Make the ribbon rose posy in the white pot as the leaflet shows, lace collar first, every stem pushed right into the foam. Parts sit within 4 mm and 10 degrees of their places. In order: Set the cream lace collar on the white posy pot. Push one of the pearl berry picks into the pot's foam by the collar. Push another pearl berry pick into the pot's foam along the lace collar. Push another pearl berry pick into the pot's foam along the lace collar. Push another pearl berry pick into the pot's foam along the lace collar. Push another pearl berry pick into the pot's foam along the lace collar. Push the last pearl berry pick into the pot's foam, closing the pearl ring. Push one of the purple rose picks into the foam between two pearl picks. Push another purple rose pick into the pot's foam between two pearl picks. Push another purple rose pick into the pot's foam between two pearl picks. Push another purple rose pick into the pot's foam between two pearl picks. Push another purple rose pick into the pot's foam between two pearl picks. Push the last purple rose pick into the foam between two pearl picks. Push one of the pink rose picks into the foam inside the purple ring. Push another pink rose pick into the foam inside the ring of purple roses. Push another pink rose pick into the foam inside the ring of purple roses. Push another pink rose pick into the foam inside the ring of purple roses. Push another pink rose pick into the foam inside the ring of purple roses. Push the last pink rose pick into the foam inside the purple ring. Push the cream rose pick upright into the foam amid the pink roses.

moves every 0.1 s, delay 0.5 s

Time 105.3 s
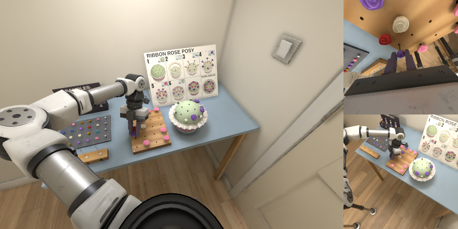C546 R458635347491589455597499478023e425559295

R532483505515509491497
R531482505516509491500
R532482505516509491500
R532482504515509492500
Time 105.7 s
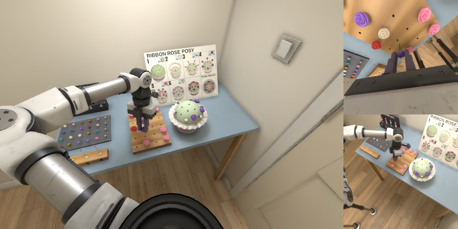C546 R468629349494596473594496466021e423556291

R532483504515510492497
R531484506515510492500
R530487506515509491500
R526491507513508492500
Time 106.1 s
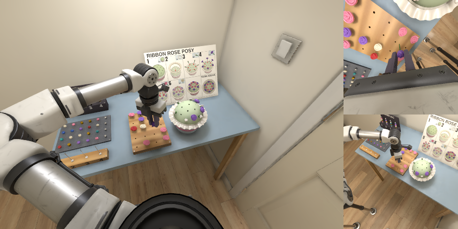C546 R481622352504600494588494453019e420556286

R520496507511506494500
R512499506507504496500
hold
hold
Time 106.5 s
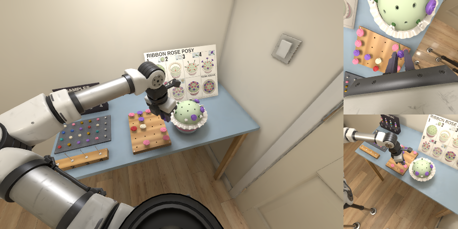C546 R495614354517597517579497439018e419558283

hold
R502504503
R505507505501500499500
R507508506
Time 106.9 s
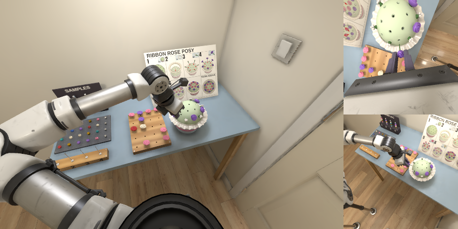C546 R503611356527592529574500432017e418562283

R506507505
R506507507
R507508507
R507508507
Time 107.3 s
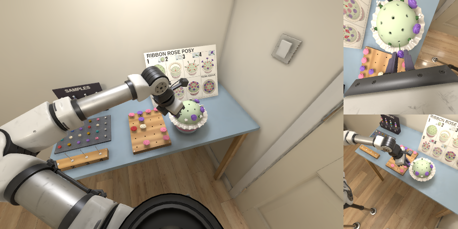C546 R504612357528591530573500432017e418563283

R506507506
R504504504
hold
hold
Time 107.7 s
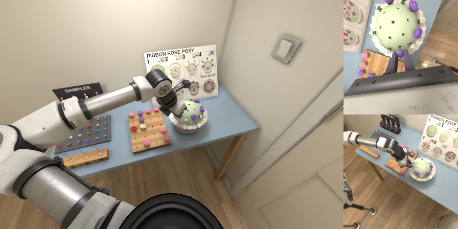C546 R507615360529591530573500432017e419564286

R500501501500500500516
hold
hold
hold
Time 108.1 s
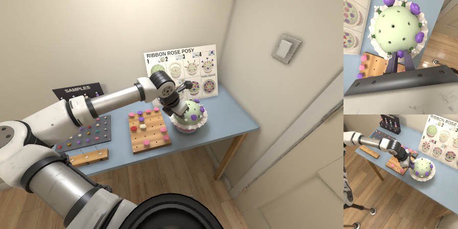C546 R509617362529591530573500432018e420565290

R501500500
hold
R497496497
R492490492499501501500
R485486492496502505500
R478487498492503510503
